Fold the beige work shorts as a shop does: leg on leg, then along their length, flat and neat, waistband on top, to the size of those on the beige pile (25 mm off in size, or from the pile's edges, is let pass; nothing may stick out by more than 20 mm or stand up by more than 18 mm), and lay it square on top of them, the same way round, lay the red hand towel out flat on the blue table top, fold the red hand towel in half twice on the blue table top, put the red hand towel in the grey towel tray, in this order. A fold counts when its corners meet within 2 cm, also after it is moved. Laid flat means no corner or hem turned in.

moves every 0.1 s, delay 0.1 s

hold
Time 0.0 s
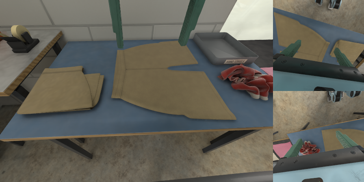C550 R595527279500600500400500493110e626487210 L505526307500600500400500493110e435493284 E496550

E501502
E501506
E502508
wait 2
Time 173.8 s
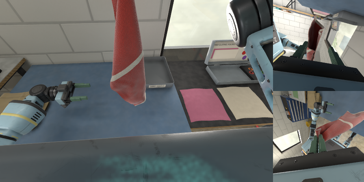C551 R491501343436571470560571537004e558517316 L438608339600504509491499600069e381598258 E496552

hold
hold
hold
hold
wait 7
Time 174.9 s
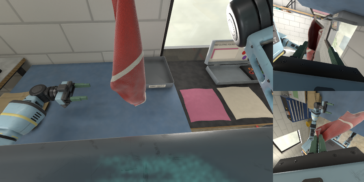C551 R491501343436571470560571537004e558517316 L438608339600504509491499600069e381598258 E496552

L506500503500501500500
L511500506500502500495
L515500508500503499500
L517500508500503499496
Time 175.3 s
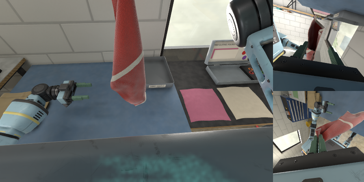C551 R491501343436571470560570537004e558517316 L440608340600503507493499600064e382599260 E496552

L519499508500504499500
L521499508500504500495
L522500508500504500500
L524500507500505499495e514499518
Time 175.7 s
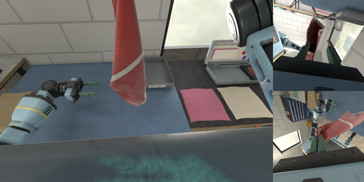C551 R491501343436571470560570537004e558517316 L448608344600502502498500600055e388600267 E496552

L525500506499505499500e514498517
L525499505500505499496
L525499503500504499500
L525500502500504499500
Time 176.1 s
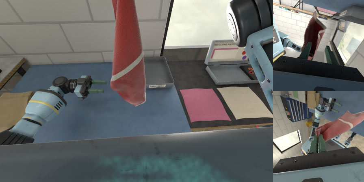C551 R491501343436571470560570537004e558517316 L459608347600501494506500600046e394599274 E496552

L524500501500502500500
L523500500
L522501499
L521500498
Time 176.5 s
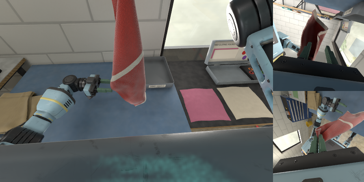C551 R491501344436571470560571537004e558517316 L470608347600500491509500600046e401601277 E496552

L519500497
L517500498
L515500497e503501501
L511500497
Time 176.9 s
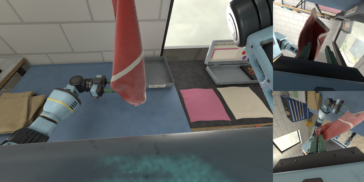C551 R491501344436571470560570537004e558517316 L478608346600500491509500600046e404603277 E496552

L506500498
hold
hold
hold
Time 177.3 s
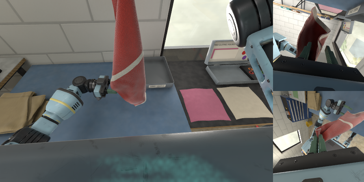C551 R491501344436571470560571537004e558517316 L481608345600500491509500600046e404603277 E496552

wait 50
L500500500500500500489
hold
hold
hold
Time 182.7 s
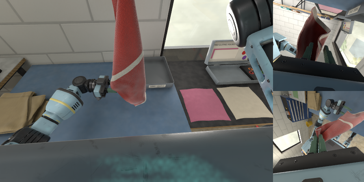C551 R491501344436571470560571537004e558517316 L481608345600500491509500600035e404603277 E496552

L500499500500500500488
hold
hold
L500500500500500500489
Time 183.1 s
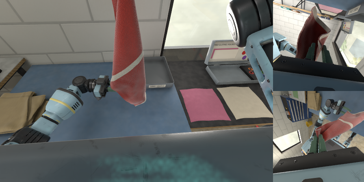C551 R491501344436571470560571537004e558517316 L481608345600500491509500600023e404603277 E496552

hold
L500500500500500500488
hold
hold
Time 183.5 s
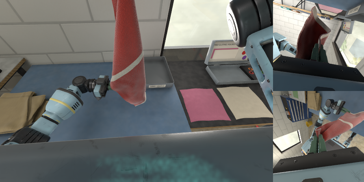C551 R491501344436571470560571537004e558517316 L481608345600500491509500600003e404603277 E496552

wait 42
L500500500500500500540
L500500500500500500540
L500500500500500500537
hold
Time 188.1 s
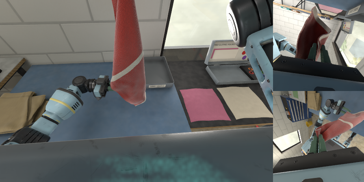C551 R491501344436571470560571537004e558517316 L481608345600500491509500600029e404603277 E496552

hold
hold
hold
hold
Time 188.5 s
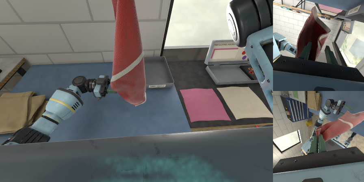C551 R491501344436571470560571537004e558517316 L481608345600500491509500600045e404603277 E496552

hold
L491501500
L478501498
L470500498500499500500
L469499497500498500500
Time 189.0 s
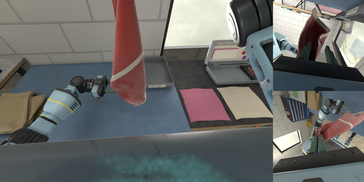C551 R491501344436571470560571537004e558517316 L475608345600500491509500600045e400602275 E496552

L473500497500493500500
L478501496500487500500
L483501492500483500500e475508462
L485500488500482500500e475507456
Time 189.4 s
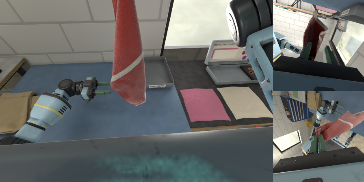C551 R491501344436571470560571537004e558517316 L464608343600500505495500600045e391604263 E496552

R500500499498503499500e505496499 L487500483499482499500e478506453
R500499499493507497500 L489500480500482499500
R501500500489512495500e506494498 L493501476500483500500
R500501501487515494500 L495501475500485500500
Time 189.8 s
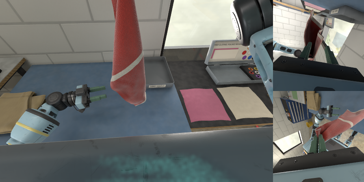C551 R490501343436571470565571528004e560516315 L459608336595500532468500595045e383606243 E496552

R501499501485517493500 L497500477500486499500
R500500500483518492500 L499500479500488499500
R500500500481520491500 L500500486500493500500
R500500500481522491500 L500500494
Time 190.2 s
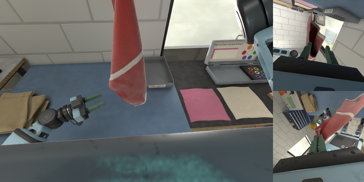C551 R491501344436571470574567499004e560515315 L458608327588500548452500588045e380606230 E496552

R500500501479523490500
R500500501478524490500e504496499 L500500501500500500500
R500500500477525489500
R501500499476526489500
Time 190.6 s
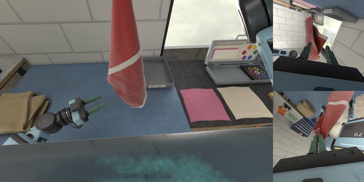C551 R491501343436571470574546450004e562513314 L458608325587500550450500587045e380605227 E496552

R500498499476527489500
R500500500475527489500
R500500500475527489500
R500500501475528488500e503494497
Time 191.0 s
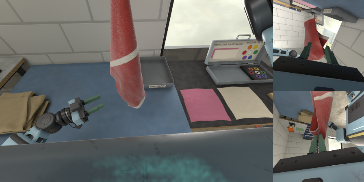C551 R491501343436571470555515418004e563513314 L458607325587500550450500587045e380605227 E496552

R500500500475528488500
R500499500475528488500
R500501501475527489500
R500500500476526489500 L500500500
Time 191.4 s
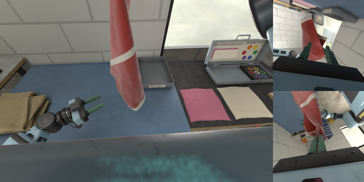C551 R490501344436571470511471405004e564511313 L458608326587500550450500587045e380605228 E496552

R501500500476526489500
R501499500477526489500e504494497
R500499500477525490500
R500499499479523491500
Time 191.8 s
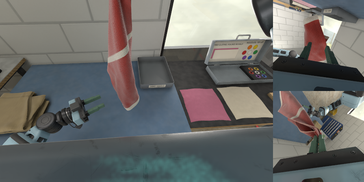C551 R491501344436571470475445420004e565509313 L458608326587500550450500587045e380605228 E496552

R500500500480522491500
R500500500481521491500
R500500500482519492500
R500500500484517493500
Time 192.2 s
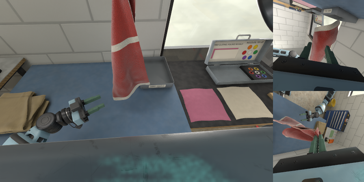C551 R491501343436571470443430457004e565508312 L458608326587500550450500587045e380605228 E496552

R500500500486516494500
R500500500488514494500
R500500500492509496500
R500499500496504498500
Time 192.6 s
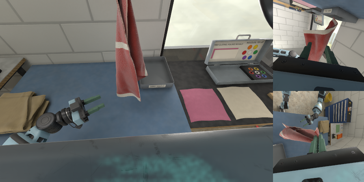C551 R491501343436571470431430482004e566508312 L458608326587500550450500587045e380605228 E496552

hold
hold
R500500500
hold
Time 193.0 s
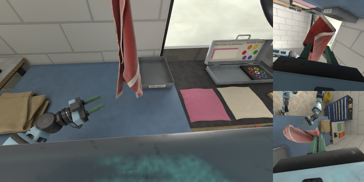C551 R491501343436571470429430487004e566507312 L458608326587500550450500587045e380605228 E496552

hold
hold
hold
hold
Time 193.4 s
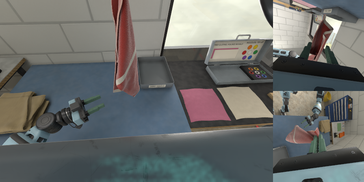C551 R491501343436571470429430487004e566507312 L458608326587500550450500587045e380605228 E496552

hold
hold
hold
hold
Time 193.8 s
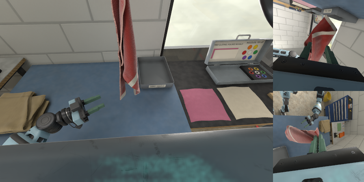C551 R491501343436571470429430487004e566507312 L458608326587500550450500587045e380605228 E496552

hold
hold
hold
hold
